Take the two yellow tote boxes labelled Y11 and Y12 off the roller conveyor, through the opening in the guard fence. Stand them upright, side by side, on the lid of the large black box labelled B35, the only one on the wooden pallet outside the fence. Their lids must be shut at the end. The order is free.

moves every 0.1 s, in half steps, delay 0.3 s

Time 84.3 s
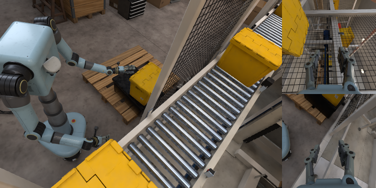C553 R492829372545572553589457482058e391761348 L536785525597498524499400494056e407758502

R500458500e500458500 L498456499e500458500
R500456500e500458500 L500456500e500458500
R500458500e500458500 L500458500e501458498
R498458499e500458500 L500460500e502458499
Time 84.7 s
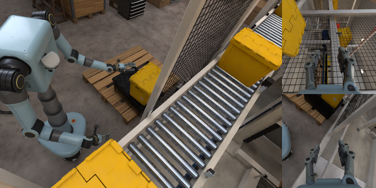C553 R492820372546572553589457482058e391752348 L536776525597498524499400494056e407749502

R498458499e500458500 L498458499e500458500
R500458500e500458500 L498456499e500458500
R500458500e500458500 L500458500e500458500
R499458502e500458500 L500458500e502458501
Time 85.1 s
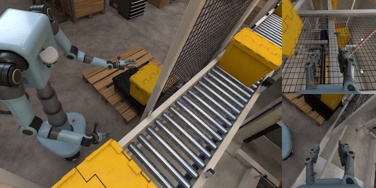C553 R492811372545572553589457482058e391743348 L536767525597498524499400494056e407740502

R499458502e500458500 L500458500e502458501
R500458500e500458500 L498458499e500458500
R500460500e500458500 L498460499e501458498
R498464499e502458501 L500464500e504456499
